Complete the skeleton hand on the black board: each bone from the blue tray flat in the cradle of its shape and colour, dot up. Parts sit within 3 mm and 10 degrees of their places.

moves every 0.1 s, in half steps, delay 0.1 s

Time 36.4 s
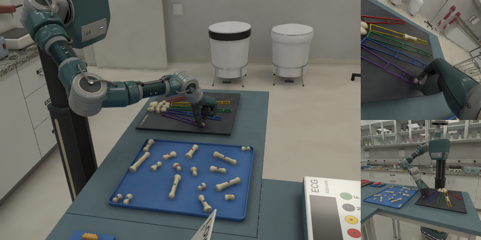C527 R508662557500600500564500577003t515532625i516557626m507544565r490541558l478541552e426601494

R499470498t500489499i499514499m500500504r500498503l500498503
R494468483500506500500t500493500i499510500r500499506l500499502
R486478460500516500500t500498500l501498503
R478486424500528500500m500500502l501499503
R472488396500538500500r500500502l501499503
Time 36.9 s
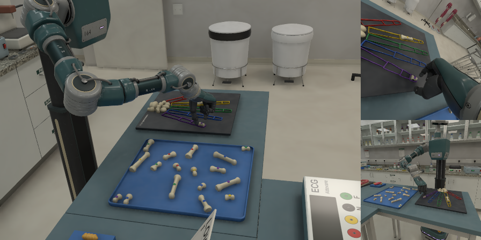C527 R506657551500600500569500572018t515524625i515570626m507544569r490540564l479539556e423599490

R467492381500544500500m499500502r500500502e418478445
R466494377500546500500m499500502l500500502
R467498375500546500500m500500502
R467500375498546501500i500499500m500500502
R467500375498546501500m500500502
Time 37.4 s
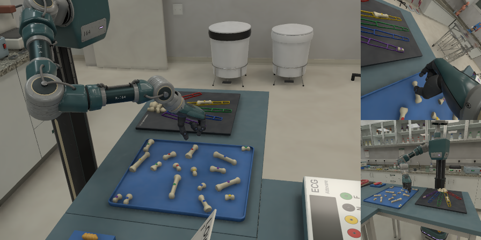C527 R498655522500600500590499544017t515524624i515570626m506543571r490540566l479538559e403595478

R467500375500546500500m500500502
R466502373500546500500m500500502
R465504375498546501500
R467506381498544501500e457478489
R471508388498542501500
